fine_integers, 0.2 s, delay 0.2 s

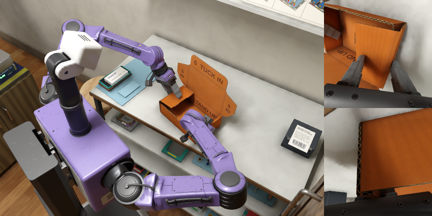R 543 -141 31, 61 2 -79, -3 100 0, 13. L 522 77 89, 21 -47 -86, 1 88 -48, 56. Base. Camera -122 -623 1131, 40 49 -77, 77 -63 0
54284,-14138,3095,-358,24814,187,1314,52230,7732,8925,-629,28423,-7262,5616,0,0,0

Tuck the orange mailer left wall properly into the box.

54311,-14063,3012,-465,24758,180,776,52401,7415,8312,-550,28082,-6412,5599,-1,0,1
